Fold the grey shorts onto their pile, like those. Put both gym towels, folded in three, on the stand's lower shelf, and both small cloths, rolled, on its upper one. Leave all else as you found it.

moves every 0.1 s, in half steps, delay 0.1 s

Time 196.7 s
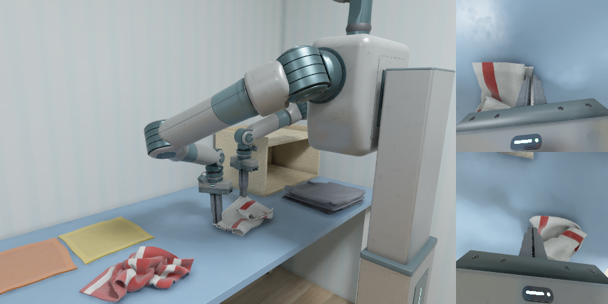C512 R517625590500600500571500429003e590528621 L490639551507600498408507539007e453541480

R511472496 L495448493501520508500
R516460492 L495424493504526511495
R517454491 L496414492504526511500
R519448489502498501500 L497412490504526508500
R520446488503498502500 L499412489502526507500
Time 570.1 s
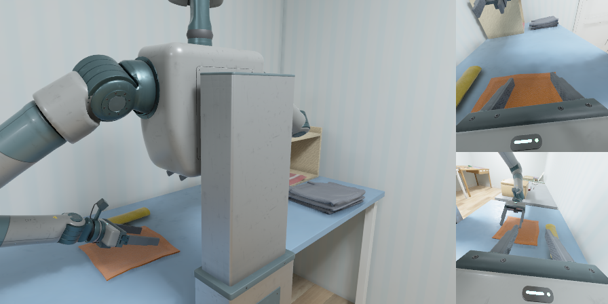C512 R446591552433533433429500571073e572543589 L432627498565541564571500429099e353565386

L456440462503500500494
L455440464
L455440464501500498494
L455440464
L455442464501502498494
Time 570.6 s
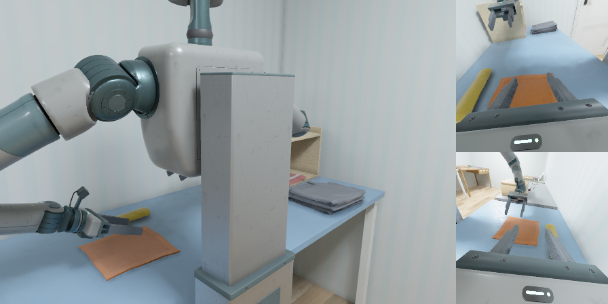C512 R446591552433533433429500571073e572543589 L423615491564540565571500430081e351554374

L453440465
L454440468
L453438470501500498500
L453438470
L453438470502500497500
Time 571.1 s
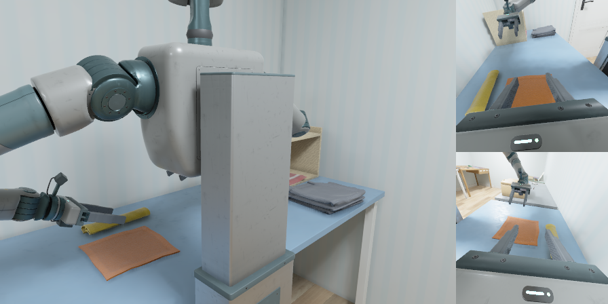C512 R446591552433533433429500571073e572543589 L413603484565540565570500429075e351542364

L457442471
L469458478
L484476488503500500500
hold
hold
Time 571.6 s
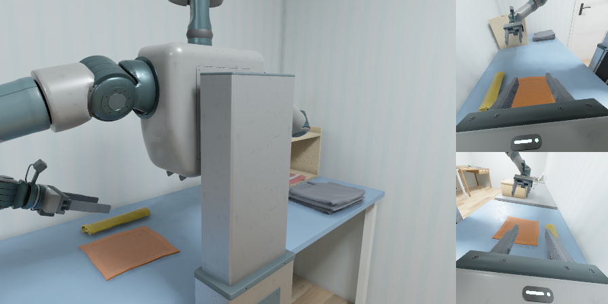C512 R446591552433533433429500571073e572543589 L405593479566538565570500429075e351532358

hold
hold
B498504500
B491514500
B482527500
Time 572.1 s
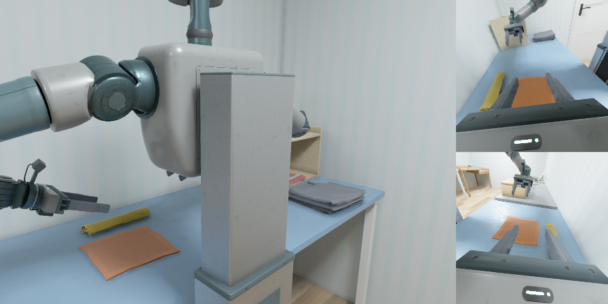C512 R446591552433533433429500571073e572543589 L404592479566538565571500429075e351532357

B476538500
B473543500
R498496493 L498500493 B474541500
B480532500
B489517500
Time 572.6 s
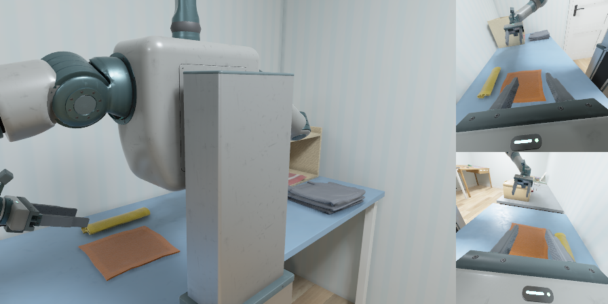C512 R440591526433533433429500571073e567543567 L399592453566537566571501429075e347531335

hold
hold
hold
hold
hold
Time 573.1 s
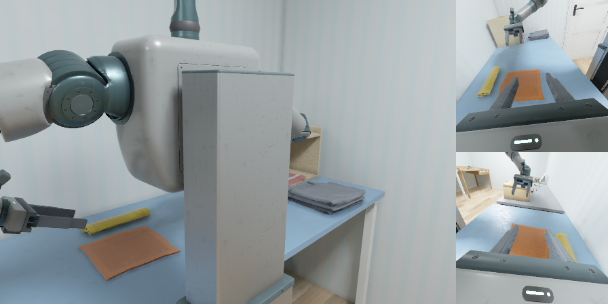C512 R440592526433533433429500571073e566543562 L399592453566538565570500429075e345532331

hold
hold
hold
hold
hold
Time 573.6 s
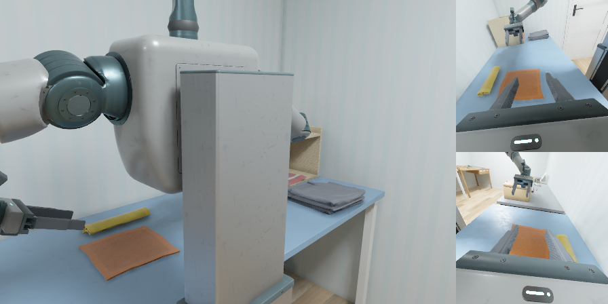C512 R440591525433533433429500571073e566543562 L398592451566538565571500429075e345532330

hold
hold
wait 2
L503498500498500499500
L503498500498498496500
L504496501495496493500
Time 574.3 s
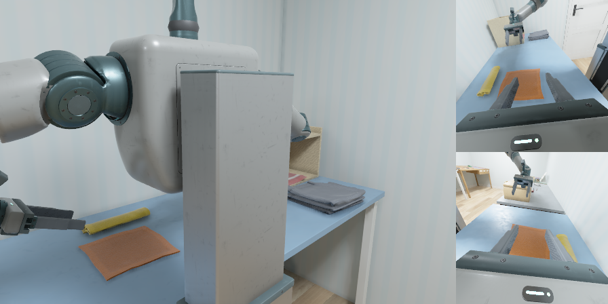C512 R440591525433533433429500571073e566543562 L398592451566538565571500429075e345532330

L506496502492494488500
L509494502490494484500
L510494503486492479500
L512494504483490476500
L513492506480488474500
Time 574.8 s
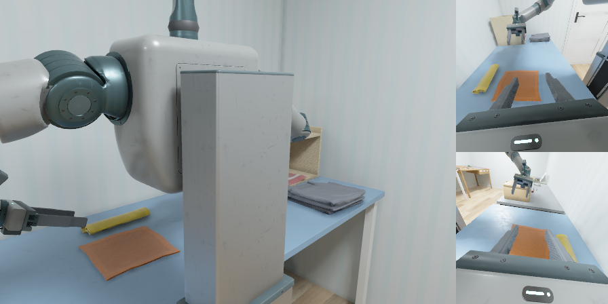C512 R440591525433533433429500571073e566543562 L399592452566536566573490432075e345533331

L515492507477488468500
L515490507475488464500e493506512
L517490508472486462500e492506517
L517488508468484459500e492504517
L518488509465484454500e492506514
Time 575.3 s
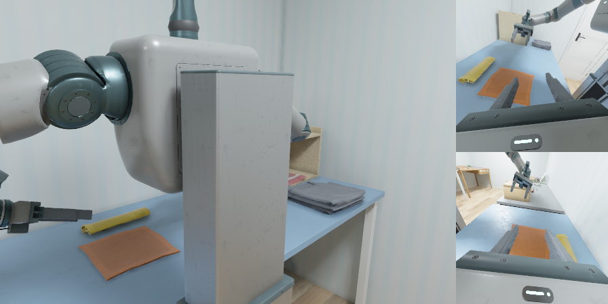C512 R440591525433533433429500571073e566543562 L402590454568532566573462443075e344534333

L518488509462484452500
L520488511459484449500
L520488511456484447500
L521488512454482443500
L521488512451482440500
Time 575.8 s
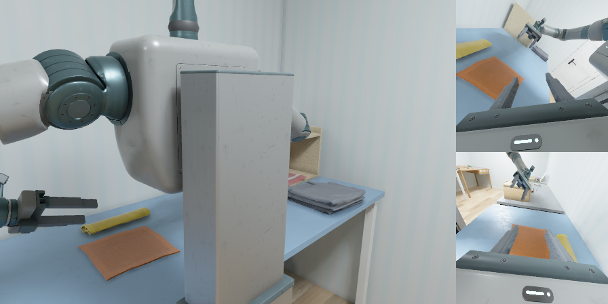C512 R440591525433533433429500571073e566543562 L406588456571526566558426466075e343535336

L521486512447482438500e488506524
L521486512444484435500
L520486513443484434500
L518488512438486433500
L518490512437486432500
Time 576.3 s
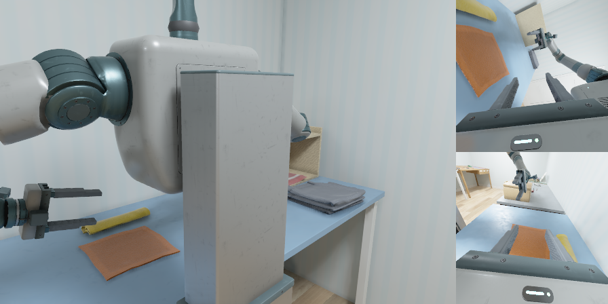C512 R440591525433533433429500571073e566543562 L410586459572518566520402506075e341537340

L518490512435486430500
L518492512434486429500
L517492514431488429500
L516494512428488427500
L516494512426488426500
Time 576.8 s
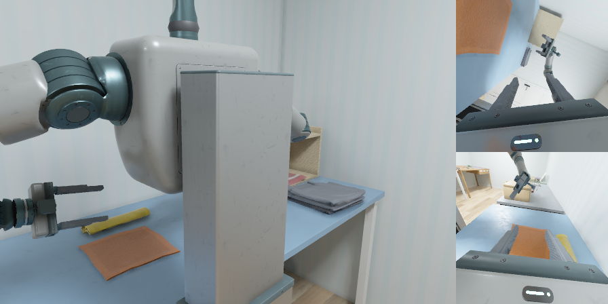C512 R440591525433533433429500571073e566543562 L413584462574513567470418549075e339538345

L515496510425488427500
L515498510425490427500
L514500508424490429500
L513502510422490428500
L511502509421490429500
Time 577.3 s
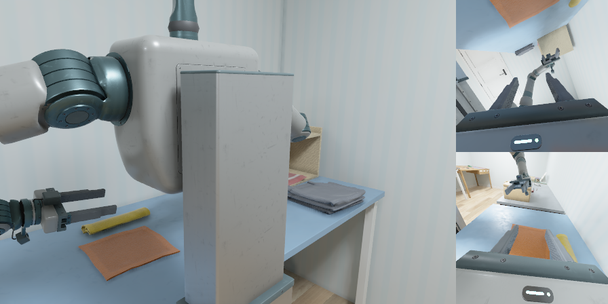C512 R440591525433533433429500571073e566543562 L416583465574509567436480574075e336538351

L509504507421490429500
L509506507422490430500
L508508506421490432500
L506510505421490432500
L505512504422490435500
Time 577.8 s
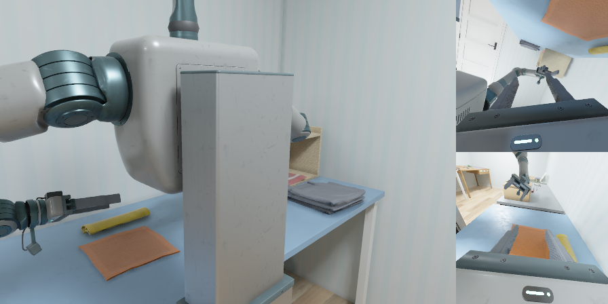C512 R440591525433533433429500571073e566543562 L418585467574509567439553559075e332536357

L505514504423488436500
L503514502423488439500
L502514501425488440500e489486527
L500514500428488443500
L500516500430488444500
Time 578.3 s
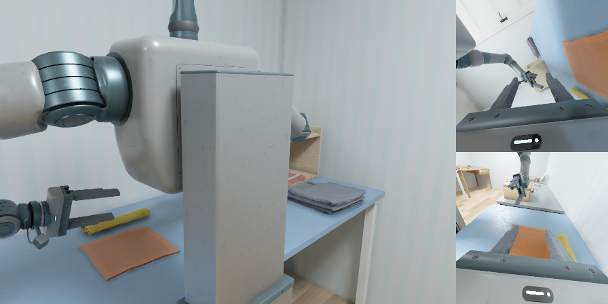C512 R440591525433533433429500571073e566543562 L419588468573513567472595512075e329532364

L498518499432486448500
L497518498433486449500
L497518498436486452500e491484524
L495518496439486454500e492486519
L497518495440484457500
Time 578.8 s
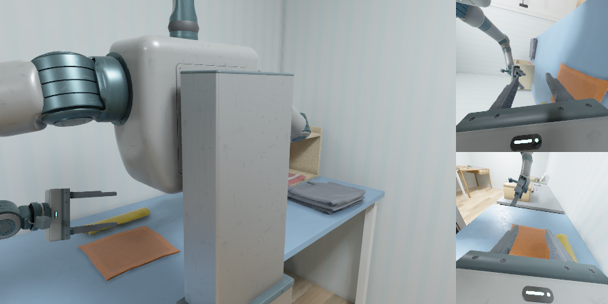C512 R440591525433533433429500571073e566543562 L418591468573518566511592463075e327529369

L495518493443484459500
L495516493448486463500
L494514495451486466500
L494514495454486468500
L494514495457486471500e494486513
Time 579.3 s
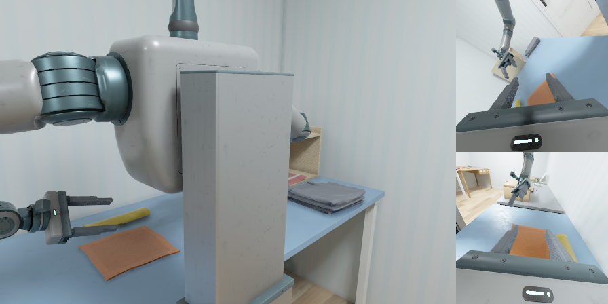C512 R440591525433533433429500571073e566543562 L417595467572523566540564434075e326526373

L495512493462488474500e497490510
L495512493466488475500e497492510
L495510493471490479500e496488512
L495510493474490482500
L495508496476492486500
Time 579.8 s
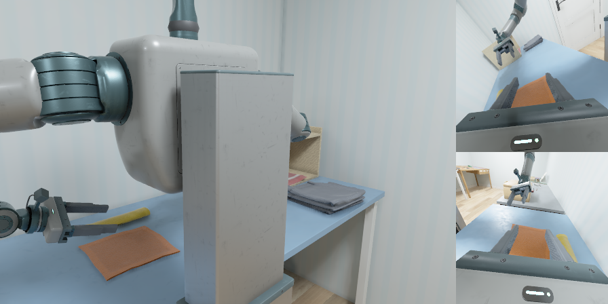C512 R440591525433533433429500571073e566543562 L415598466570528565556534425075e325523375

L495506496480492487500
L498504496485494490500
L498504496489496494500
L500502497493498497500
hold
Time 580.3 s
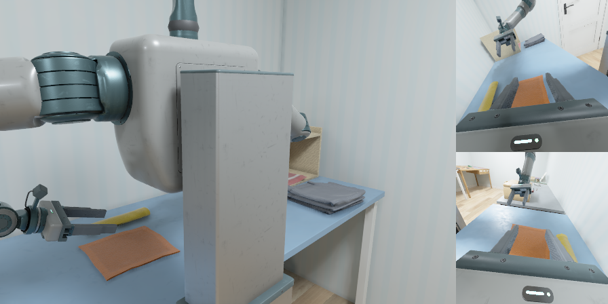C512 R440591525433533433429500571073e566543562 L415599466570531565562518424075e324521376

hold
hold
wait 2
R501498496497500498500
R499496494494502495500
R499496492491504493500
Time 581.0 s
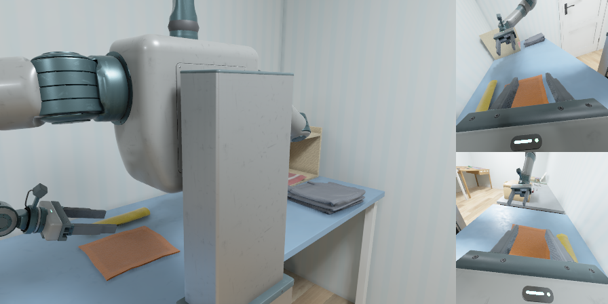C512 R440591525433533433429501571073e566543562 L414600466570531564563516424075e324521377

R499494489486506492500
R500492487482506488500
R498492486477506484500
R497490485474508482500
R497490482471510479500
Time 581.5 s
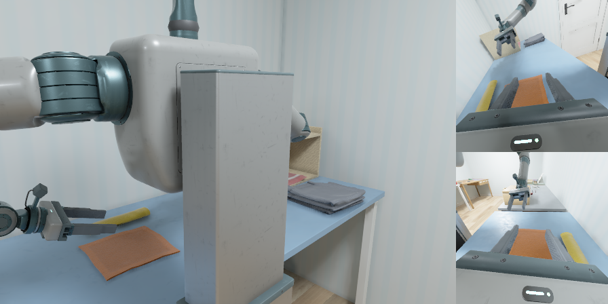C512 R440590523433530432433515573073e565543562 L414600466570531564563516424075e324521377

R498490480467510474500e492496507
R497488478462512470500e490492510
R497486478459512468500e490494510
R497486475455514467500e489496507
R497486475452514464500
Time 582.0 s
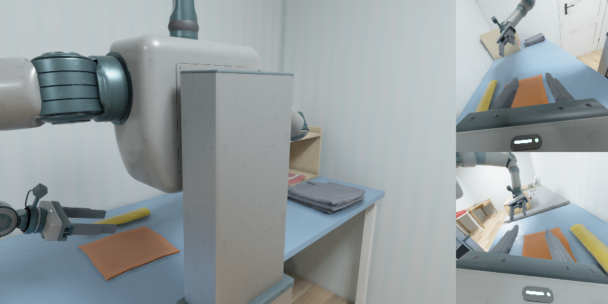C512 R439588519433526430445546570073e564542563 L414600466570531564563516424075e324521377

R497486472448514459500
R496486473445514456500
R496484473443514452500
R496486473440514450500e487494510
R497484475439514449500e486492512
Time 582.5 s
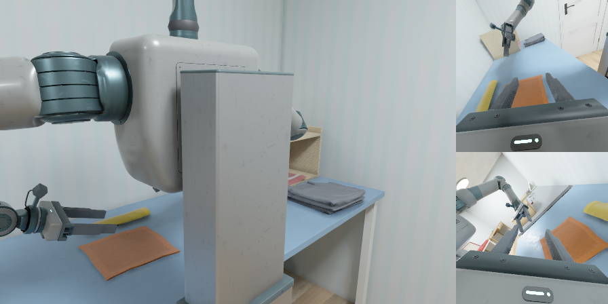C512 R438585514433519428472583549073e562542564 L414600466570531564563516424075e324521377

R497486475437514444500
R497486475434514442500
R498486473431512439500
R497488475429512435500
R499490476427512434500e486490512
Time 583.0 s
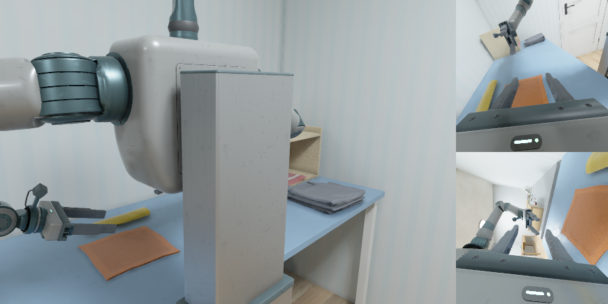C512 R437583508432512427513599505073e560540566 L414600466570531564563516424075e324521377

R499492479427514431500
R499494479425514430500
R501494480425512427500
R501496480423512426500
R501498483423512426500
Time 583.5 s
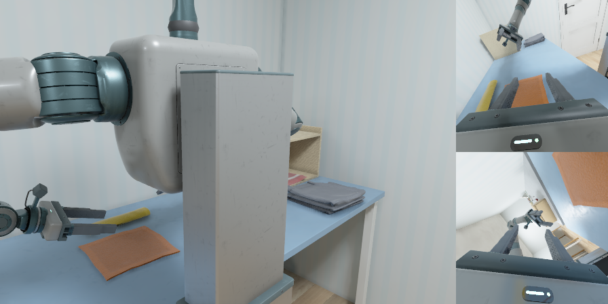C512 R436581504431508428556569454073e558538568 L414600466570531564563516424075e324521377

R501502483422512425500
R502502484422512425500
R504504485420512424500e484482513
R506506487422512422500e484480513
R506510487423512423500
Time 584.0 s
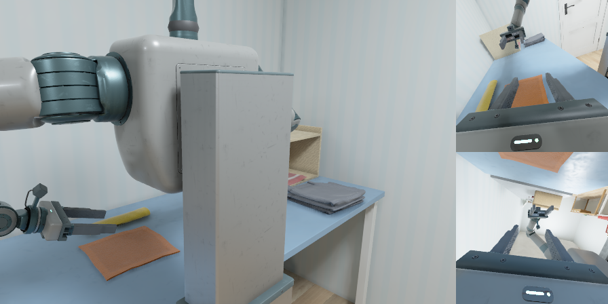C512 R437582501428506431569498428073e556536569 L414600466570531564563516424075e324521377

R507512488423512423500
R507512488425514424500
R509514489425514424500
R510514490426514426500
R510516490428514427500
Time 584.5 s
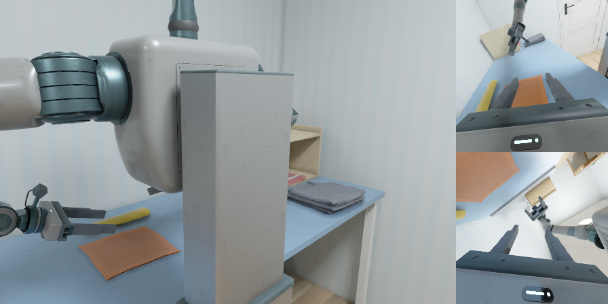C512 R438585499426509434541428444073e554533571 L414600466570531564563516424075e324521377

R512518492428514430500 L501498498
R512518492430516431500
R513520493432516431500
R516520492436516433500
R516520492439516436500
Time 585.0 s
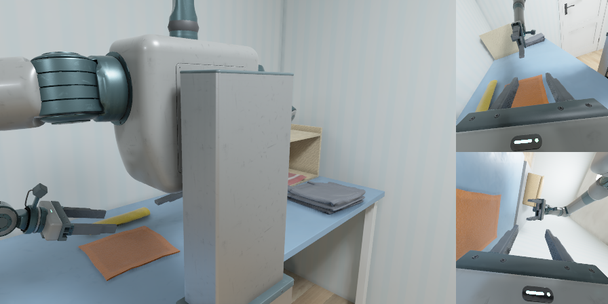C512 R440589498424514436492401488073e552530573 L414600466570531564563516424075e324521377

R516520492439518439500
R516518492442518441500
R517518495445518444500
R517518495450516447500e496488505
R517518495453516450500e498490503
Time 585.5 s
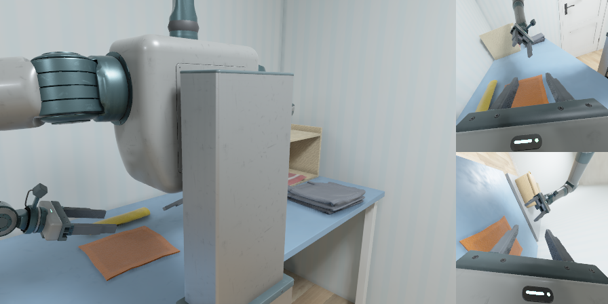C512 R443593497424521438452418531073e551527574 L414600466570531564563516424075e324521377

R518516494455516454500e498492503
R517514495458516456500e495490503
R517514495461514459500e495492503
R515514497465514464500e493490505
R514512496469512468500e495494503
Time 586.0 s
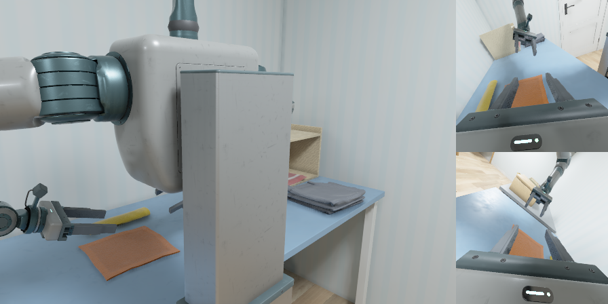C512 R447597496425526439435451559073e551525575 L414600466570531564563516424075e324521377

R512510497472512470500
R511508496477510474500
R511508496479508478500
R510506497484506482500
R507504498487506487500
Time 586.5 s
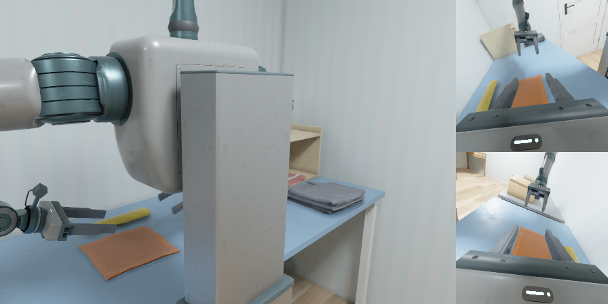C512 R449599496426530440433476571073e551524575 L414600466570531564563516424075e324521377

R506502499492504491500
R504502498
hold
hold
hold
R500518497497502498500 L501518498500498497500
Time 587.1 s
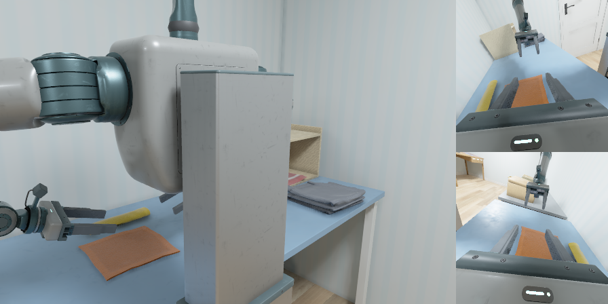C512 R450599496426531440434483573073e550523575 L414600466570531564563516424075e324521377

R500538497495502496500 L501538498498498496500
R501556498494504495500 L501556498497498495500
R501560498494502495500 L501560498494498495500
R501562498495502493500 L501562498494496495500
R501562498495502493500 L502562497494496495500
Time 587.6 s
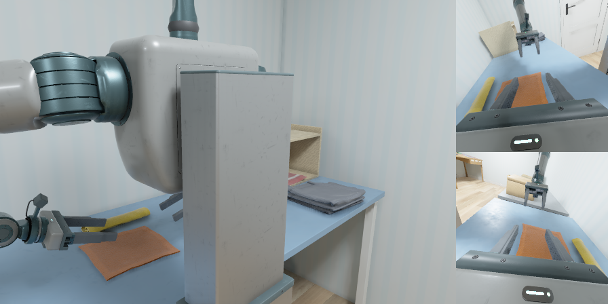C512 R450607496426530440435487574073e547528575 L414607466570530565564513424075e325526380

R500562497495504493500 L502562497495496496500
R501562498494504495500 L501560496495498496500
R502562497495504496500 L501560498495498496500
R501560498495502496500 L501562498495498496500
R501560498 L501562498
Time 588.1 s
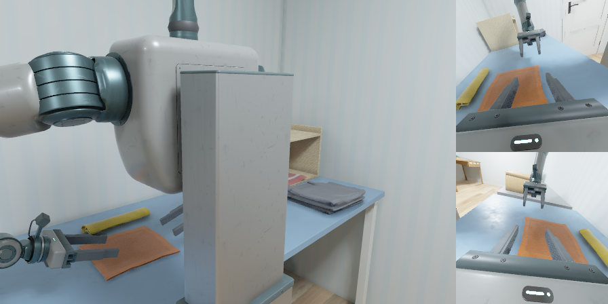C512 R450620496426531440436493576073e541536575 L414620465570530565566508425075e327535384

R501562498498502496500 L501562498497498498500
R501562498 L500562497
R501558498498502496500 L501558498497498498500
R501542498 L501542498
L501522498
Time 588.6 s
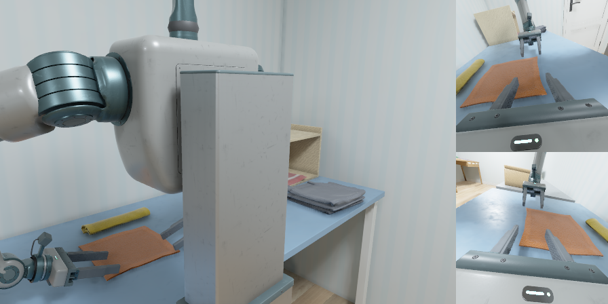C512 R450633496426531440436496577073e535545573 L414633465570530565567505426075e330544389

R501508498500500500500
hold
hold
hold
R500500497 L502500501
R497500498 L502502504
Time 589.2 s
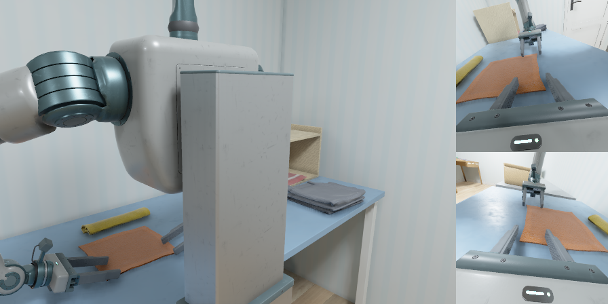C512 R450636496426531440436497577073e534547573 L414636465570530565567504426075e330546390

R495502496 L501502506
R494502498 L501502506
L502500504
hold
R500498497
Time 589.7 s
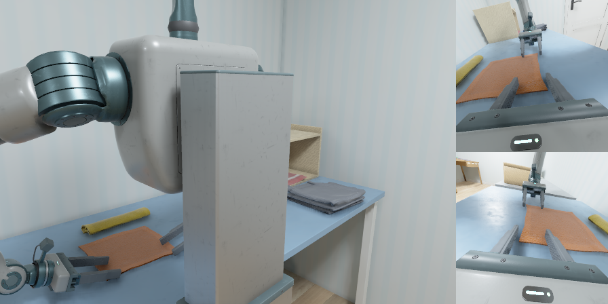C512 R449637496426531440436497577073e533547572 L414637466570530565567504426075e331547391

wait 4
R501500498 L501500498
R501502498 L501502498
R501504498
R501506498
R501506498 L501500498
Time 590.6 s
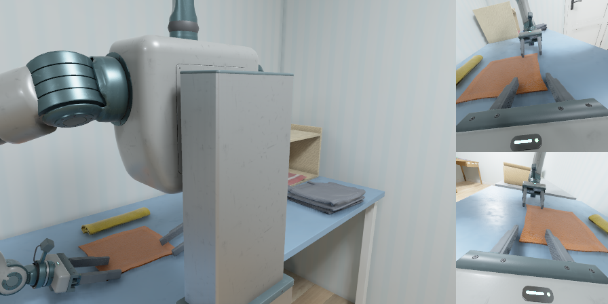C512 R448637495426531440436497577073e533548572 L415637467570530565567504426075e331547391

R501506498 L501502498
R501506498
hold
hold
hold
hold
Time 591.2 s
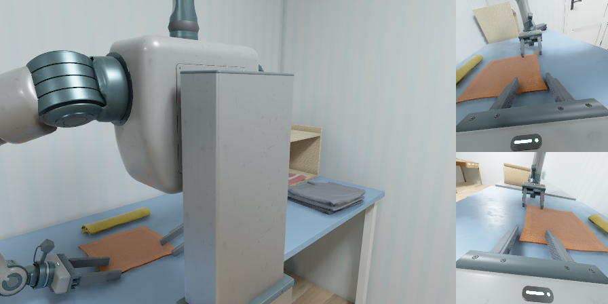C512 R448637496426530440436496577073e532548572 L415637467569530565567504426075e331547391

L501502498
hold
R501504498501500498494 L501502498500500500494
R502504497
R502504497501500498494 L501502498499500502494
R504504495 L502502497
R505504494500500497494 L504502495499500502494
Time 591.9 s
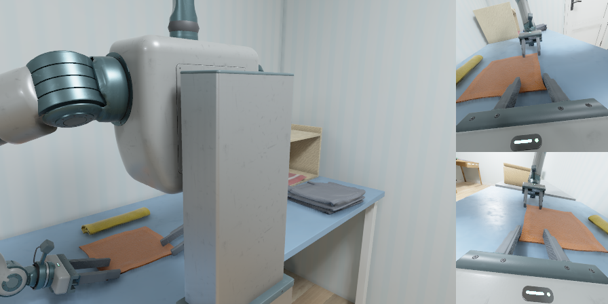C512 R448637495426530440436496577061e532548572 L415637466570530565567504426063e331547391

R508504493 L503502493
R508504493501500496494 L503502493500500500494
R508506493 L503502493
R507506495500500497494 L503502493499500502494
R507506495 L503502493
